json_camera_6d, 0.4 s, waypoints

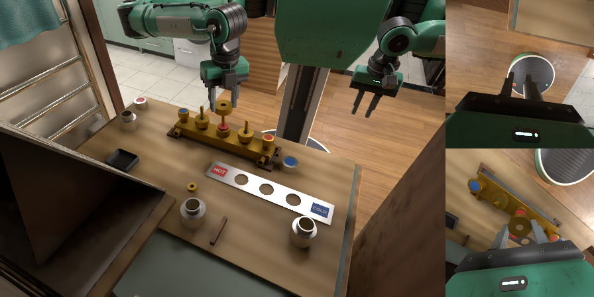R 2 -119 706, -3 72 69, 94 -22 26, 49. L 395 -107 747, -1 72 70, -90 -31 30, 26. Camera 560, 1 -72 -70
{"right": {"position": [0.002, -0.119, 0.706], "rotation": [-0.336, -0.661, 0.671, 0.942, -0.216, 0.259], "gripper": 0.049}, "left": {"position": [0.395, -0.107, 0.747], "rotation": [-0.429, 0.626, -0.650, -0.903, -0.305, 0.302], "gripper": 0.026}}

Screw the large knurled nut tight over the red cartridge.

{"right": {"position": [0.003, -0.116, 0.709], "rotation": [-0.414, -0.635, 0.652, 0.910, -0.269, 0.316], "gripper": 0.043}, "left": {"position": [0.395, -0.106, 0.747], "rotation": [-0.429, 0.627, -0.650, -0.903, -0.305, 0.302], "gripper": 0.026}}
